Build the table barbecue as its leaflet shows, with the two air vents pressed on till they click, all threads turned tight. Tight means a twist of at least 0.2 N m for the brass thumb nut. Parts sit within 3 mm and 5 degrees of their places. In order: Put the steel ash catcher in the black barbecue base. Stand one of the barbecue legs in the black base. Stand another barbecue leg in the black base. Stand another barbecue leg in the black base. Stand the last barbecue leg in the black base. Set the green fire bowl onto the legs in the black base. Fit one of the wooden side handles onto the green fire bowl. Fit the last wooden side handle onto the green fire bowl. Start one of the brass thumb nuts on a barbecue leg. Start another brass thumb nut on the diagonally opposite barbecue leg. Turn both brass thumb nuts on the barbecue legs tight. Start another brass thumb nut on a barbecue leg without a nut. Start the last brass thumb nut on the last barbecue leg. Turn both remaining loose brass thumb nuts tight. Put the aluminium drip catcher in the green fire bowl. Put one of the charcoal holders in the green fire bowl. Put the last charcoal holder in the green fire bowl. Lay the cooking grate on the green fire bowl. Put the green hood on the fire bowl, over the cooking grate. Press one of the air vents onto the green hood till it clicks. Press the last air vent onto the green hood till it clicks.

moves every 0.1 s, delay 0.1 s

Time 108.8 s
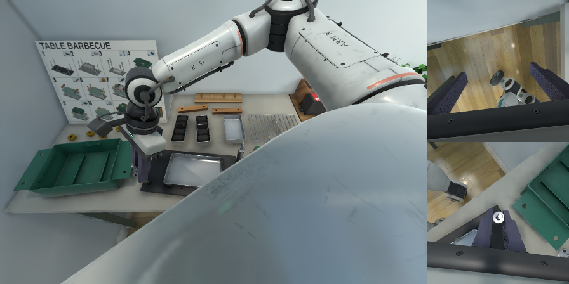C555 R446607294470591470429500571018e535527340 L371574210500600500507500600128e432480244 E464555

hold
R500501500500500500514
hold
hold
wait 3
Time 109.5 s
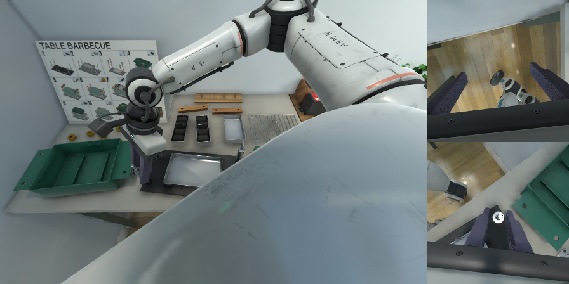C555 R446607294470591470429500571032e535527340 L371574210500600500507500600128e433479244 E464555

R500498500
R500488500
R500476500
R500467500
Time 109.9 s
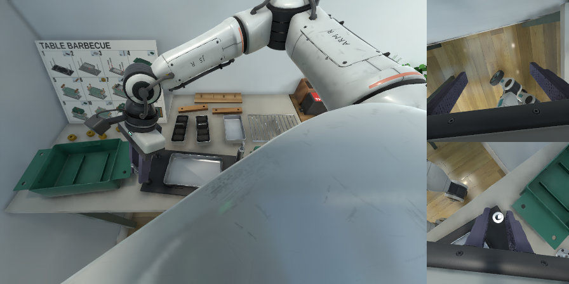C555 R446603294470591470429500571032e535526340 L371574210500600500507500600128e433479244 E464555

R500464500
R500468500
R500475500
R500486500
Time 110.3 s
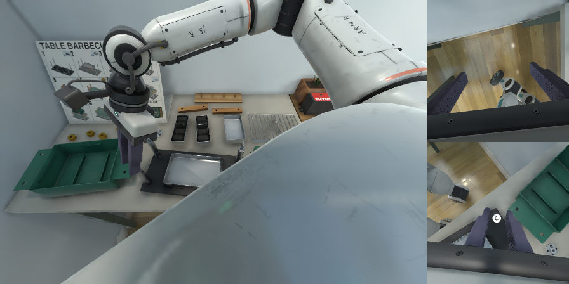C555 R446589294470591470429500571032e537520339 L371574210500600500507500600128e432479244 E464555

hold
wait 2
R500500500
B500500501
B500500511
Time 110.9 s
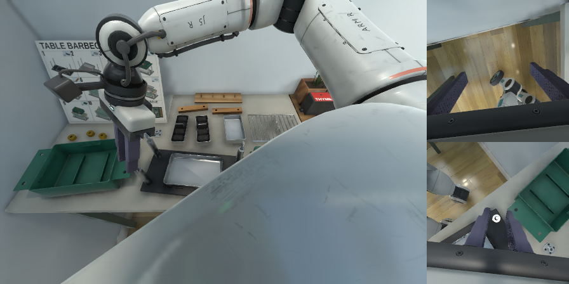C555 R447587294470591470429500571032e537519339 L371574210500600500507500600128e433479244 E464555

B500500528
B500500545
R499500499 L499501498 B500500554
L500500498 B500500554
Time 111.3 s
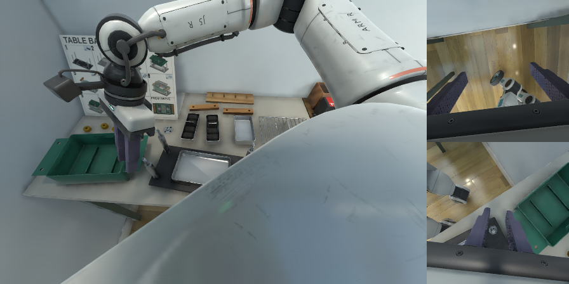C555 R446587294470591470429500571032e540519339 L371574210500600500507500600128e433480245 E464555

B500500545
B500500528
L500500502
R501500501
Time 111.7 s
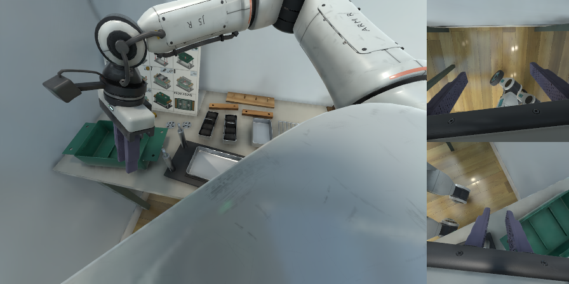C555 R446587294470591470429500571032e537519339 L371574210500600500507500600128e433479244 E464555

hold
hold
L500500500
hold
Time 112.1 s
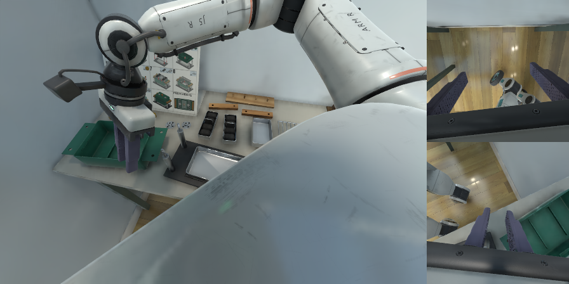C555 R447587294470591470429500571032e537519339 L371574210500600500507500600128e432479244 E464555

hold
hold
R492502513501506499506
R484505527502512498500
R478507539503517496500
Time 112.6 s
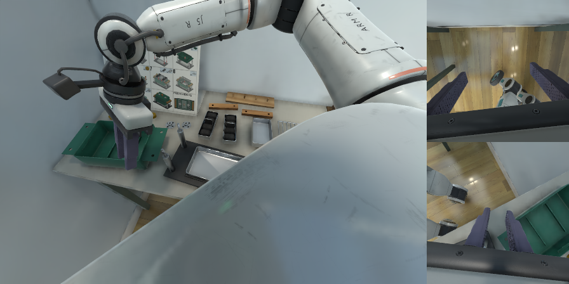C555 R444587298469591473434500575032e536518339 L371574210500600500507500600128e432480244 E464555

R474509546503521495500
R472509549503523495500
R472510549503523495500
R472511549503523495500e470501489
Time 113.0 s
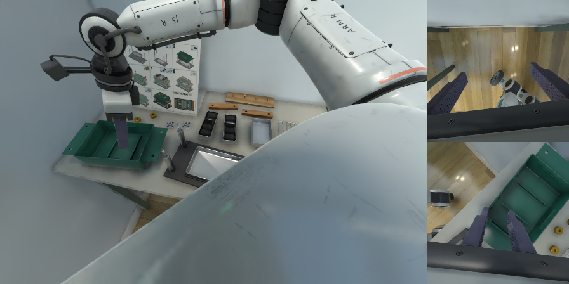C555 R433591318470594486460501592038e529518337 L371574210500600500507500600128e433480244 E464555

R472512549503523495500e466503486
R473512549502523494500
R475513546502522495500
R480514536501517496500
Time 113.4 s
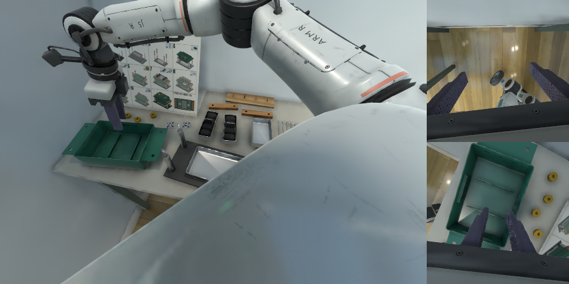C555 R421596339476597497493501600038e513521331 L371574210500600500507500600128e433480244 E464555

R485514525501512498500
R492509513501506499500
R497503504501502500500
hold
